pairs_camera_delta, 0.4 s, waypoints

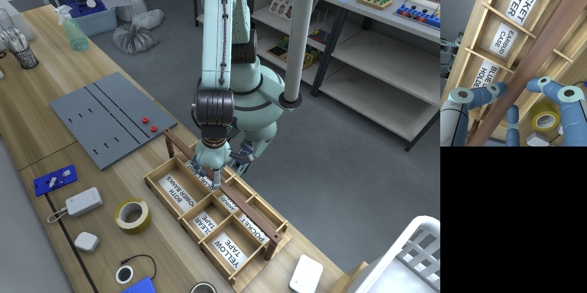R -22 83 739, -4 66 75, -74 48 -47, 34, tips 0 -19 146, 24 13 146, -25 13 146. Base. Camera 810, 0 -63 -78

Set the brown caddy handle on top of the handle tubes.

position x=+0 y=+4 z=+5 rotation rx=+0.0 ry=-0.2 rz=+0.1 grip=-15 thumb thumb_x=+0 thumb_y=+19 thumb_z=-10 index index_x=-5 index_y=-13 index_z=-4 middle middle_x=+7 middle_y=-14 middle_z=-5
